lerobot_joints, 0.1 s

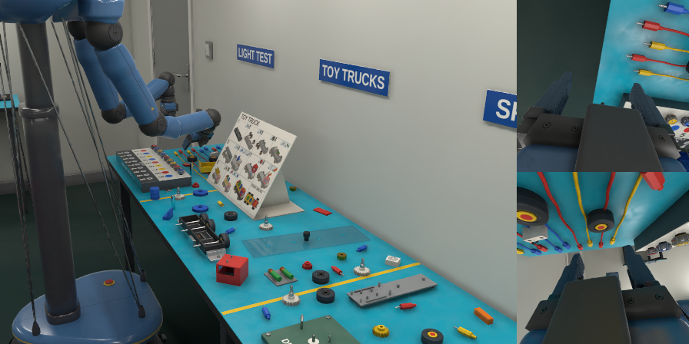R joints -28 24 67 47 -77 102, 490 183 73, -13 74 -67, -98 -18 -2, 67. L joints 27 11 104 0 -115 -27, 448 400 105, 0 0 -100, 0 -100 0, 94. Torso joints 671. Base. Camera -218 -1925 668, 42 86 -31, 90 -43 1
{"right_j1.pos": -28.2, "right_j2.pos": 23.5, "right_j3.pos": 66.8, "right_j4.pos": 46.7, "right_j5.pos": -76.5, "right_j6.pos": 101.6, "right_grip.pos": 71, "left_j1.pos": 26.6, "left_j2.pos": 11.4, "left_j3.pos": 103.8, "left_j4.pos": 0.0, "left_j5.pos": -115.1, "left_j6.pos": -26.6, "left_grip.pos": 100, "t1.pos": 670.9, "forward.pos": 0.0, "left.pos": 0.0, "turn_left.pos": 0.0}

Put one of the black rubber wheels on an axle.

{"right_j1.pos": -28.6, "right_j2.pos": 23.2, "right_j3.pos": 66.5, "right_j4.pos": 46.5, "right_j5.pos": -76.4, "right_j6.pos": 102.3, "right_grip.pos": 71, "left_j1.pos": 26.6, "left_j2.pos": 11.4, "left_j3.pos": 103.9, "left_j4.pos": 0.0, "left_j5.pos": -115.2, "left_j6.pos": -26.6, "left_grip.pos": 100, "t1.pos": 670.9, "forward.pos": 0.0, "left.pos": 0.1, "turn_left.pos": 0.0}
